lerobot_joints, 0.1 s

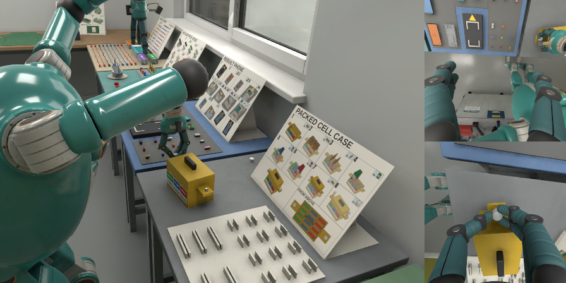R joints 127 19 -101 88 107 -65 79, 420 110 88, 3 0 -100, 99 16 3, 6, tips 0 -12 145, 12 11 146, -12 13 146. L joints 140 98 -83 104 -58 115 -48, 370 356 405, 0 -1 -100, 0 -100 1, 126, tips 0 75 145, 12 -74 147, -12 -74 147. Torso joints 433. Base. Camera 114 -907 696, 35 81 -46, 92 -38 5
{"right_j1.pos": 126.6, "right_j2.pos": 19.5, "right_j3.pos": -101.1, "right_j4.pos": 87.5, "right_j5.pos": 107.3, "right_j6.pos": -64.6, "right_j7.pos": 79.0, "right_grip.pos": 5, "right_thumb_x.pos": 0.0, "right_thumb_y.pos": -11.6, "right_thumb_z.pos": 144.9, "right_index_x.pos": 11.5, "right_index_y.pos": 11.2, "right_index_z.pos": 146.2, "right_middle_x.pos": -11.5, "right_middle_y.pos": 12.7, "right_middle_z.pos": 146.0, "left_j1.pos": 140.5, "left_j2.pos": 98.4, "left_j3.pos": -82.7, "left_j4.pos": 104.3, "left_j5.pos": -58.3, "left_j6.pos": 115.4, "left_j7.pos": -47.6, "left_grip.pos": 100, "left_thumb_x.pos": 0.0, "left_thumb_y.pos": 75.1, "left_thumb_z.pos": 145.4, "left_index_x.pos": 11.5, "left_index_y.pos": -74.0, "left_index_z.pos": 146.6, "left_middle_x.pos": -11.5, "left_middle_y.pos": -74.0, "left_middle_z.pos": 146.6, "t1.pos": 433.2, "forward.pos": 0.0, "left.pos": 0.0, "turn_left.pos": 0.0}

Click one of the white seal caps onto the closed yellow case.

{"right_j1.pos": 126.3, "right_j2.pos": 19.3, "right_j3.pos": -101.3, "right_j4.pos": 87.4, "right_j5.pos": 107.1, "right_j6.pos": -64.4, "right_j7.pos": 79.1, "right_grip.pos": 0, "right_thumb_x.pos": 0.0, "right_thumb_y.pos": 1.5, "right_thumb_z.pos": 138.9, "right_index_x.pos": 11.5, "right_index_y.pos": 0.3, "right_index_z.pos": 141.4, "right_middle_x.pos": -11.5, "right_middle_y.pos": 0.8, "right_middle_z.pos": 141.0, "left_j1.pos": 140.5, "left_j2.pos": 98.4, "left_j3.pos": -82.7, "left_j4.pos": 104.3, "left_j5.pos": -58.3, "left_j6.pos": 115.4, "left_j7.pos": -47.6, "left_grip.pos": 100, "left_thumb_x.pos": 0.0, "left_thumb_y.pos": 75.1, "left_thumb_z.pos": 145.4, "left_index_x.pos": 11.5, "left_index_y.pos": -74.0, "left_index_z.pos": 146.6, "left_middle_x.pos": -11.5, "left_middle_y.pos": -74.0, "left_middle_z.pos": 146.6, "t1.pos": 433.2, "forward.pos": 0.0, "left.pos": 0.0, "turn_left.pos": 0.0}
